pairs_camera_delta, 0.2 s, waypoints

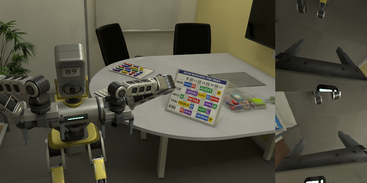R -334 170 923, -4 90 44, 95 -11 31, 110. L -90 182 1114, -4 90 44, 94 -11 31, 110. Base. Camera 896, 4 -90 -44

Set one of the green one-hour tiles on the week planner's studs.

R: position x=+0 y=+0 z=+0 | base forward=+3 left=+0 turn_left=+0.8
